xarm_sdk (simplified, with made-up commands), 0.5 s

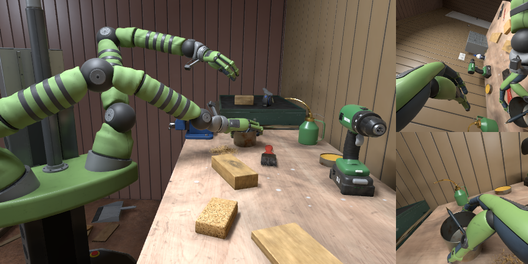R 386 626 46, -27 78 -57, 86 46 22, 89, tips 15 -12 146, 23 91 144, 6 92 143. L 334 602 281, 62 44 -65, -77 51 -38, 19, tips 14 -24 147, 23 -58 144, 6 -58 144. Camera 1052 -286 335, -70 67 -24, 69 72 0
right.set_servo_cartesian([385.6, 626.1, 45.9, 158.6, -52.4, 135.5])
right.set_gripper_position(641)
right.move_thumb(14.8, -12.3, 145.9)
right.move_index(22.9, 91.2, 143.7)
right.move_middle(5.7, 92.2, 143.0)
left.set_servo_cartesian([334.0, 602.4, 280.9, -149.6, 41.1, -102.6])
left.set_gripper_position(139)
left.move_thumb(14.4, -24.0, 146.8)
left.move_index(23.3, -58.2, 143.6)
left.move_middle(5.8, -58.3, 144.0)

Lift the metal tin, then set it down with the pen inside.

right.set_servo_cartesian([385.1, 626.5, 39.2, 158.6, -52.4, 135.5])
right.set_gripper_position(341)
right.move_thumb(16.2, 13.5, 147.8)
right.move_index(21.3, 71.2, 141.5)
right.move_middle(6.0, 81.3, 141.5)
left.set_servo_cartesian([333.7, 602.7, 281.1, -149.6, 41.2, -102.6])
left.move_thumb(14.2, -23.9, 146.6)
left.move_middle(5.7, -58.4, 143.9)
